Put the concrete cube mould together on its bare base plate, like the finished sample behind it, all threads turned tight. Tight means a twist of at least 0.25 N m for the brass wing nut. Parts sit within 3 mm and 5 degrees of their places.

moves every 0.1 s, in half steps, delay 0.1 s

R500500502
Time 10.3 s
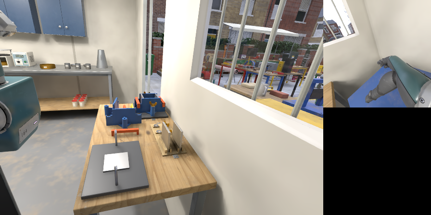C521 R453565274566558548567484428096t515488623i521606624m504606625r487607622l472604602e351605271

R500496502
R502490502e500490500
R502478502e500478500
R502468502e500468502
R500460504e500460502
R500450504e502454498
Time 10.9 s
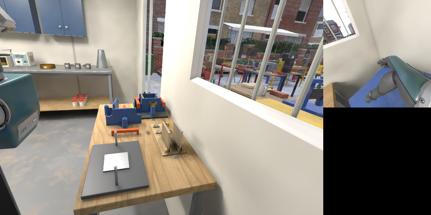C521 R453560274566558548567484428096t515488623i521606624m504606625r487607622l472604602e351599271

R500442502e505448492
R502444502e505448492
R502452502e500454498
R500456502e500456502
R500456502e500456502
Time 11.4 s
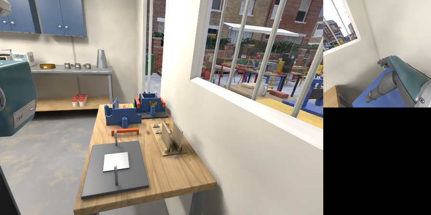C521 R453547274566558548567484428096t515488623i521606624m504606625r487607622l472604602e351586270

R500456502e500458502
R502456504e500458500
R502458504e500458502
R502456504e500456502
R500454502e500456502
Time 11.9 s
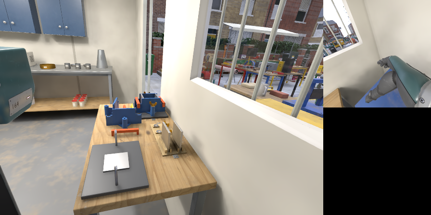C521 R453536274566558548567484428096t515488623i521606624m504606625r487607622l472604602e351575270

R500454502e500456500
R500454502e500456500
R502456502e500456500
R502458504e500458502
R500458504e500458502
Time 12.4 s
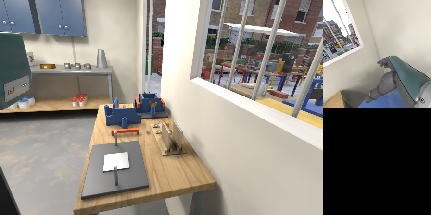C521 R453524274566558548567484428096t515488623i521606624m504606625r487607622l472604602e351563270

R500456504e500458500
R500458502e500458500
R502458502e500458500
R502460502e500460502
R502464504e497462506
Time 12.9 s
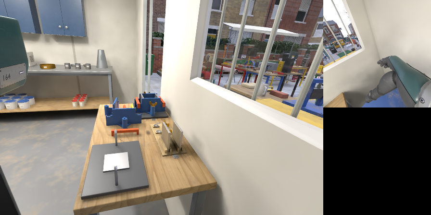C521 R453513274566558548567484428096t515488623i521606624m504606625r487607622l472604602e351552270

R500474504e495470512
R500484502e495482508
hold
hold
hold
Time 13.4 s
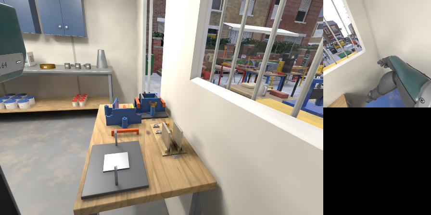C521 R453509274566558548567484428096t515488623i521606624m504606625r487607622l472604602e350548271

hold
hold
B500502500
B500510500
B500522500
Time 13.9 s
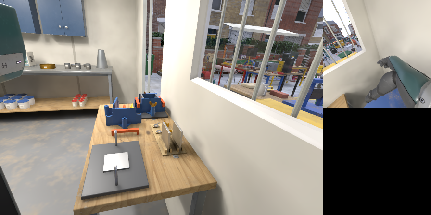C521 R453509275566558549567485428096t515488623i521606624m504606625r487607622l472604602e350548272

B500535501
R499496514 B499546501
B499556501
B499563500
B500567501
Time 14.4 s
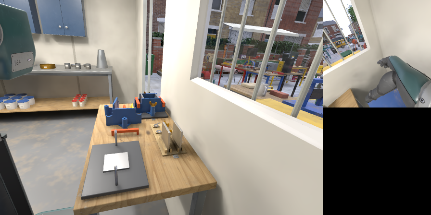C521 R447509299566558548567484428096t515488623i521606624m504606625r487607622l472604602e344548296

B500569501
B499568501
B499566501
B499561501
B500554501
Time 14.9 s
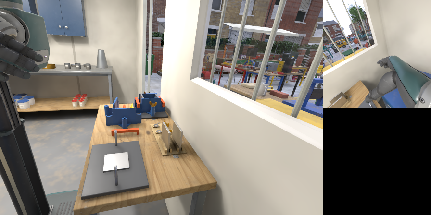C521 R438509333565558549568484428096t515488623i521606624m504606625r487607622l472604602e336548329

B500545500
B500534500
B500522500
B500510501
hold
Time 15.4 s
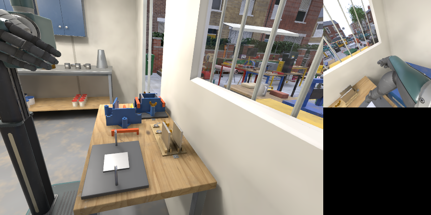C521 R435509349565558549568484428096t515488623i521606624m504606625r487607622l472604602e332548345

hold
hold
hold
hold
hold
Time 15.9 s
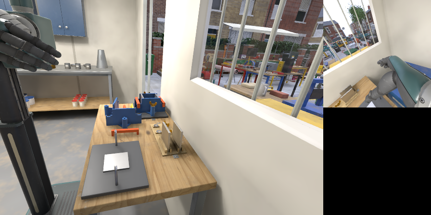C521 R435509348565558549568484428096t515488623i521606624m504606625r487607622l472604602e332548344

hold
hold
hold
R502500504
R505502509500498500500
R509504513500496500500
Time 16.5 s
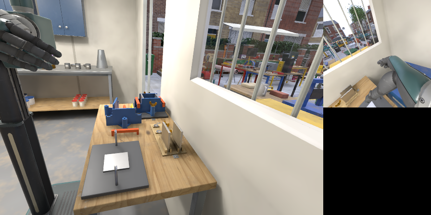C521 R435509349565558549568484428096t515488623i521606624m504606625r487607622l472604602e332548344

R514506517500492498500e514510501
R520508522498488498500e520514502
R523510528498486498500e526516503
R529514535498484498500e528516501
R532514541498482496500e532518501
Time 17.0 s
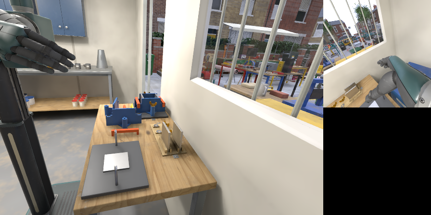C521 R440511354561557555575483436096t515488623i521606624m504606625r487607622l472604602e337551344

R536514548498478496500e538518502
R539514554497476494500e542520502
R540514562497474494500e548520505
R541512570495472491500e552520505
R543510579495470489500e556518505
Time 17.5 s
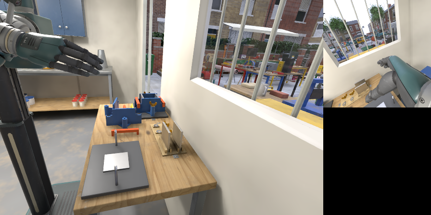C521 R449515369550556566586477454096t515488623i521606624m504606625r487607622l472604602e348556345

R542510584493468489500e560518506
R539508590491466487500e564516506
R537504598489464485500e565512508
R532502606487464485500e567510509
R528500609488462483500e569506509
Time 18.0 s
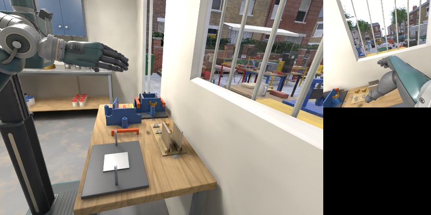C521 R459517392535557575592464484096t515488623i521606624m504606625r487607622l472604602e365560346

R523502613486462481500e571504509
R517500616484462478500e571500511
R509500617482462476500e571496511
R503500617482462476500e571492511
R495504616480462474500
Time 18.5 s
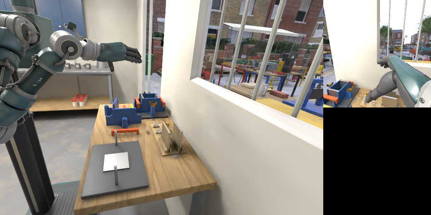C521 R463518421520563575583448521096t515488623i521606624m504606625r487607622l472604602e384559349

R489506613478462474500
R483510609478462474500e565478508
R478516602479464472500e562474508
R475520596479464472500e558472506
R471526588477466472500e556468505
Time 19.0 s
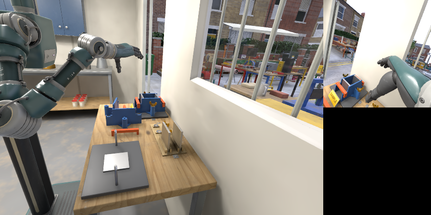C521 R459522448513573567556439556096t515488623i521606624m504606625r487607622l472604602e401553351

R472530580477468472500e554466505
R471536572477468472500e550464503
R470540563476470474500e546462500
R471544553476472474500e540460500
R474546544478474474500e536460498
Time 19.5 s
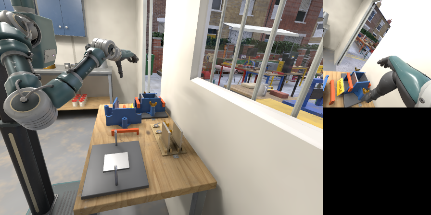C521 R453532464515583553523444580096t515488623i521606624m504606625r487607622l472604602e415544352

R477548534478474476500e533460495
R480548524478476478500e531460495
R482548518480478478500e527460495
R485548513480480480500e523464492
R487548507482482482500e519466494
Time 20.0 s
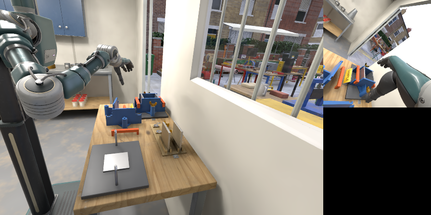C521 R449545470523588541495459591096t515488623i521606624m504606625r487607622l472604602e423534352

R490544501482484482500e517464494
R490542497483484484500e515466493
R492538495485486487500e513470493
R495536493487488489500e509476493
R497530492489490489500e507476495
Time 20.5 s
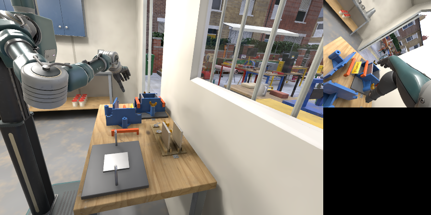C521 R447556468530590532479474594096t515488623i521606624m504606625r487607622l472604602e426526351

R499526492489490489500e507478495
R499522492491492491500e504484496
R497518494492494495500e503488494
R496512496494496495500e502488496
R496508498
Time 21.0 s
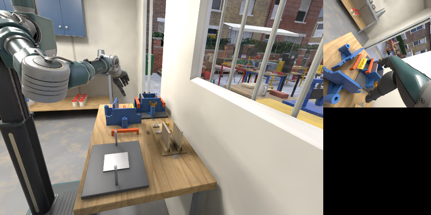C521 R448562466534590528471482594096t515488623i521606624m504606625r487607622l472604602e428523351

R498504500
hold
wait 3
R496498502
R494498503
hold
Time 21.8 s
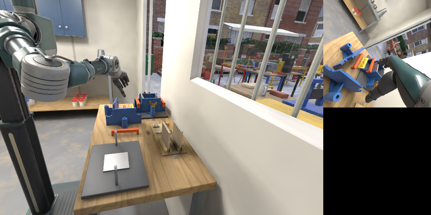C521 R448562466534590527471483594096t515488623i521606624m504606625r487607622l472604602e428522350

hold
hold
R498506502495500506500t500505501i500495501m500495500r500495500l500497502
R498512502491500509500t500510501i500490501m500489500r500489500l500492504
R500516504489500511500t500511501i500488501m500488500r500488500l500491504
R500516504489500513500t500513500i500488500m500488500r500488500l501492504
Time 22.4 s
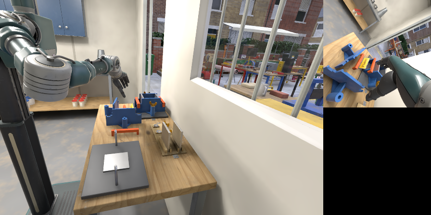C521 R447564466530592524471485595088t515495624i521598626m504599625r488599622l472599605e429522353

R500516504488500515500t500512500i500489500m500488500r500488500l501494503
R500518502488500515500t500512500i500489500m500488500r500488500l500491503
R498520504490498515500t500513500i500489500m500488500r500488500l500489502
R500522504490498517500t500506500i500493500r500493500l500492500
R500524504488500519500t500509499m500498499r500495500l500495499
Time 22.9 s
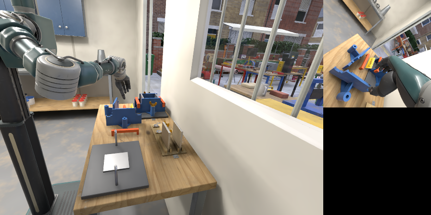C521 R447569466517597515472490596052t515514624i521580626m504580625r488580622l473583611e432523358

R500526504488500519500t500499500i500498500m500498500r500498500l499503499
R500522502488500519500t500503500i500496500m500496500r500496500l499502499
R500518502488500519500t500506499i500495499m500498500r500497500l500496499
R500512502490500519500t502522496i500488498m500495499
R500510504490498517500t500500501i500499500m500499500l500500499
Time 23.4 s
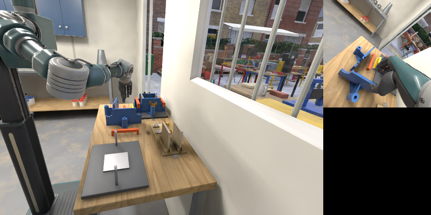C521 R447575466500600505473495596039t515520624i521574625m504576625r488575622l473579609e435525364

R502508504490498517500t500507499i500496500m500496500l500499500
R500508504490500515500t499490502i500505501m500500501
R500510502493500513500
R498510502495500510500
R498510502495500508500e505500511
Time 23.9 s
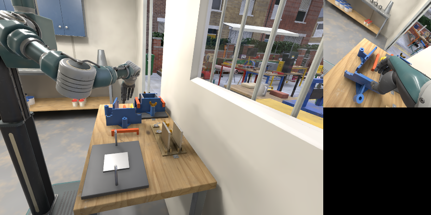C521 R448577466486599497473499596037t515521624i521573625m504574625r488575622l473577609e437526369

R498510502495500508500e505498511
R500510502495500506500t500499500
R500512502497500506500
hold
hold
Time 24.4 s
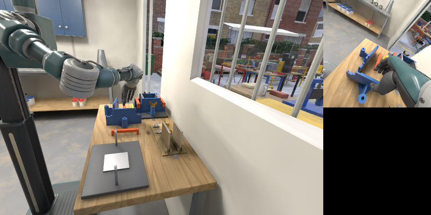C521 R448580466480598494473500596039t515520624i521574625m504574626r488575622l473577609e438526371

hold
hold
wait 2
R493526505t500505500i500495500m500495500r500495500l500495500
R489554511
R487570511t500505500i500495500m500494500r500495500l500495500
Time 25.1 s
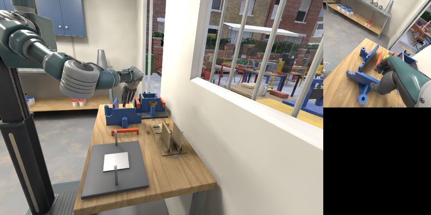C521 R447585467480598495473500596033t515523624i521570625m504570626r488571622l473573609e437529372

R491564507t500505500i500495500m500494500r500495500l500495500
R494558503t500504500i500495500m500494500r500495500l500495500
R496546502t500504500i500495500m500494500r500495500l500495500
R498528502t500505500i500495500m500494500r500495500l500495500
Rt500505500i500495500m500494500r500495500l500495500
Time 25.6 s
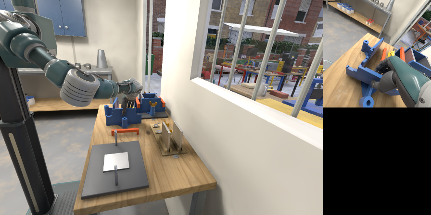C521 R446599468480598495473500596019t515529625i521563625m504562626r488564622l472566609e435535375

R498500502t500500499i500495500m500494500r500495500l500495500
Rt500499500i500495500m500494500r500495500l500495500
Ri500495500m500494500r500495500l500495500
Ri500494500m500494500r500494500l500495500
Ri500494500r500494500l500495500
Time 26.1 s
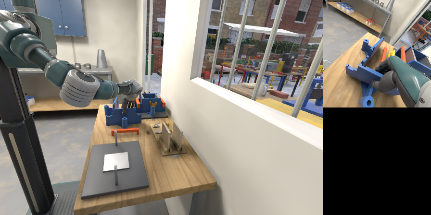C521 R446599468480598495473500596011t515528625i521556626m504552626r488556622l472558609e435535375

Rt500504499i500498499m500499499r500495500l500495500
Rt501518495i499493497m500496497r500493500l500492500
Rt503531488i499488493m501492495
Rt504538482i499483491m501489494r501494497l501496500
Rr502491496l502497499
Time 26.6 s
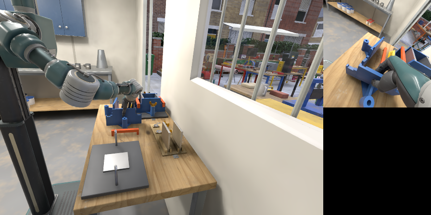C521 R446599468480598495472500596004t515531624i520550624m505551625r487551623l471551610e435535375

R498498502500500500500m500489494
Rr501492496
Rr501492496
hold
hold
R497500508480502494500e520480522
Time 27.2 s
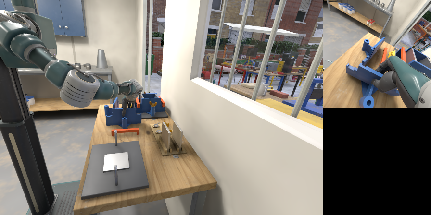C521 R446599468480598495471500596004t515532624i519550624m503551625r486550623l471550610e435535375

R495502512461502488500m502490495r502491496l501498499
R494504516449502485500
R494504518449502485500
R494508518447502485500t505538482i500486493
R495510514445502485500
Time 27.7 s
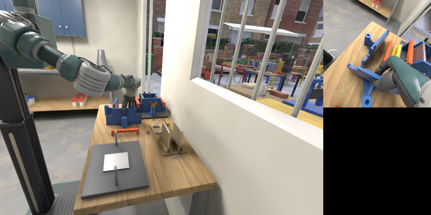C521 R446600470489592462473534590004t515531624i520550623m506551625r486550622l472549609e443528392

R495512512445502483500r503491495l499500500
R495512508451502485500
R496502504465502489500t504536483i498484492m499487493r503489494
R498490498478502494500t504535484r502491495l502499500
R499478492488502497500e504480517
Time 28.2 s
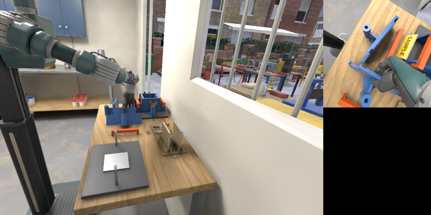C521 R445601473498573432479567572005t516532624i521552624m508553626r487550622l471549609e444526412

R499470492i499482492m496485492
R498450500t504536483m496487493r501494497
R495436506
R495422508
R497406510
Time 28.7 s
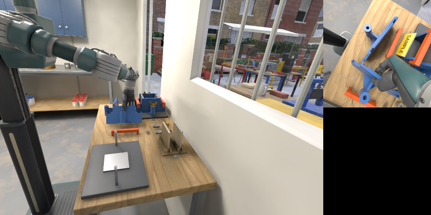C521 R445592471498571430479568570005t516535623i520556626m505555627r487551622l473548609e446520409

R497406508t503533484i499477489m500485492
R497414506
R496436504
R498452504e505472509
R496474504e503482510
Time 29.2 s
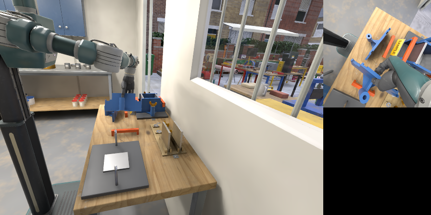C521 R445574472498572430479568570005t517535624i521556626m507555627r486551622l473548609e448512408

R498486502e501492508
Re499498508
hold
R496492502
R499490492
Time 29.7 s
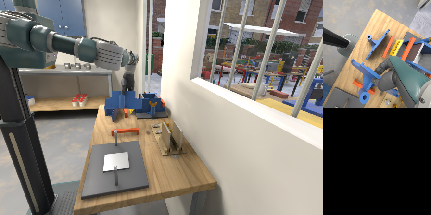C521 R445572471498571430479568570005t517535624i521556626m507555627r486552622l473548609e449511408

R500490476496498498500
R505488452496496498500
R506486434
R510486417496496500500e501484430
R511484409496494500500e496482417
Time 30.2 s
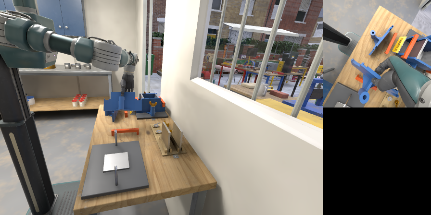C521 R447572460500571430478568570005t517535624i521556626m507555627r486552622l473548609e449510395

R510484402496494500500e490484413
R511482405496494498500e486484416
R511484405496494500500e480484416
R511484405496494500500e476484419
R512484403496494500500e470482417
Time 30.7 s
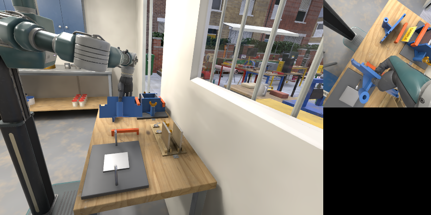C521 R451570434503572430474568569005t517535624i521556626m507555627r486552622l473548609e444507371

R512484403496494498500e466482420
R512482403496496498500e460482420
R510484402494494499500e457484425
R512484403494494499500e454486431
R511484405496494498500e450482433
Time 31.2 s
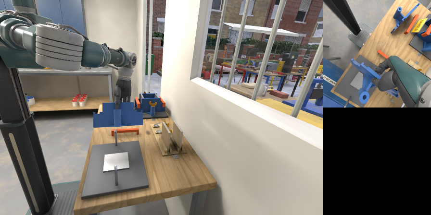C521 R454568408507571430470568567005t517535624i521556626m507555627r486552622l473548609e432503350

R511482405502494498500e442484432
R510482402506494501500e436484433
R511486405508496503500e436486439
R511496411508496501500e439494450
R509510429508496501500e451498463
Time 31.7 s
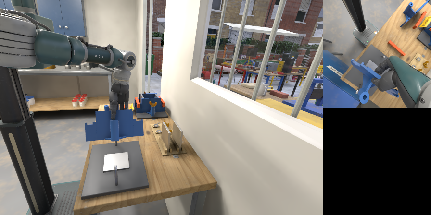C521 R458567382509576436466563570005t517535624i521556626m507555627r486552622l473548609e416500333

R505522444508496501500e466500477
R501528470508498503500e479502486
R499524488508498501500e489504493
R498510502e496502498
R497498506500500498500
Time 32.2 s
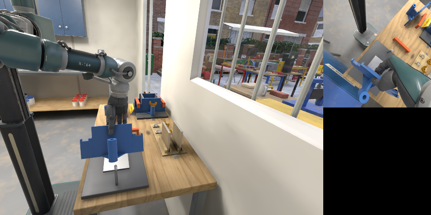C521 R460575372508582444463555575005t517535624i521556626m507555627r486551622l473548609e410501330

R497488506
hold
hold
hold
hold
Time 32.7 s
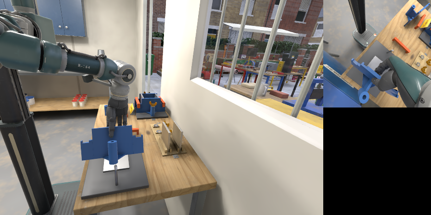C521 R460575372508583444463554575005t517535624i521556626m507555627r486551622l473548609e410501330

hold
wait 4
R499494508
R501498512496498498500
R499498512
R497494508
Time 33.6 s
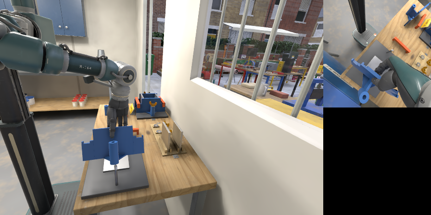C521 R460577373509582444463555575005t517535624i521556626m507555627r486551622l473548609e411501330

R496494504
R496498502
R498500500
R498498502
R498496502
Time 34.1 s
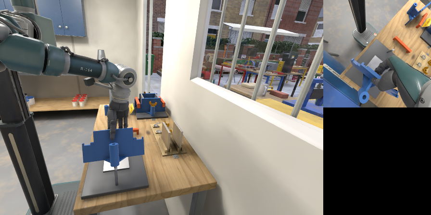C521 R460579372509582444463555575005t517535624i521556626m507555627r486551622l473548609e411502330

R496496502
R496494502
R498492502
R498490504496500498500
hold
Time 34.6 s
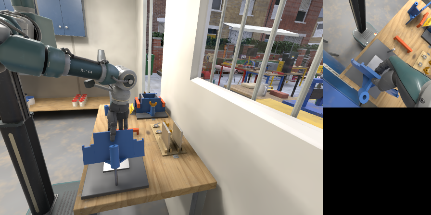C521 R461580372509582444463555575005t517535624i521556626m507555627r486551622l473548609e411502331

hold
hold
R498490504496500498500
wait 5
R496490502
hold
hold
R498482496508500501500
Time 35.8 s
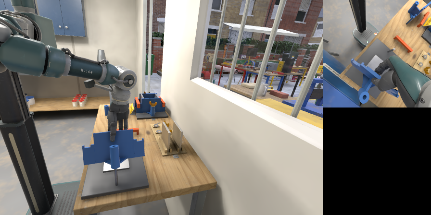C521 R461580372509582444463555574005t517535624i521556626m507555627r486551622l473548609e411502331

R501476488520500506500
R504474482525500507500
R504476482523500506500
R504480482520500506500
R504486482516500506500
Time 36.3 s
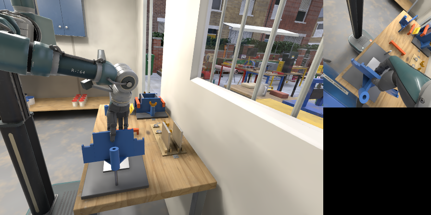C521 R462577368504592462459536584005t517535624i521556626m507555627r486551622l473548609e407501328

R504498484512502505500
R503508486508502503500
R501522492504500500500
R499532494
R496538496
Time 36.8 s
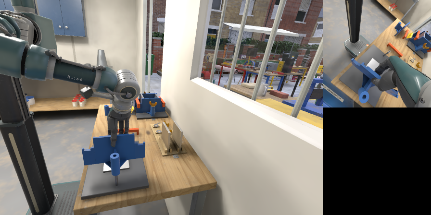C521 R462582367500596471458527587006t517535624i521556626m507555627r486551622l473548609e407502328

R498536498
R498528498
R498516498
hold
hold
